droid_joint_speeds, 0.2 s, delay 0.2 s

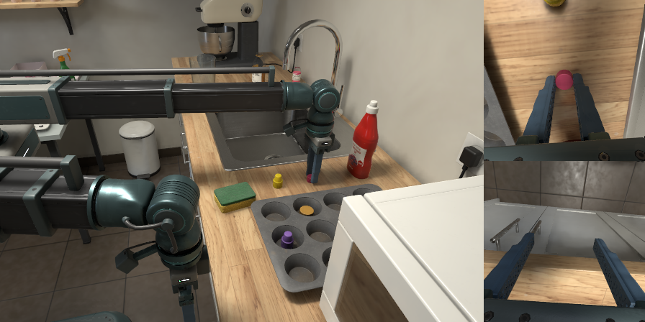R joints 16 46 46 0 -90 -16, 525 -303 19, 0 0 -100, 0 100 0, 80. L joints -10 224 237 0 -90 10, 901 21 19, 0 0 -100, 0 100 0, 23. Torso joints 679. Camera 537 -662 559, 19 81 -55, 97 -23 0

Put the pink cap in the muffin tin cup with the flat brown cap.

[0.00, 0.000, 0.000, 0.00, 0.00, 0.00, 0.00, 0.00, 0.000, 0.000, 0.00, 0.00, 0.00, 0.78, 0.040]
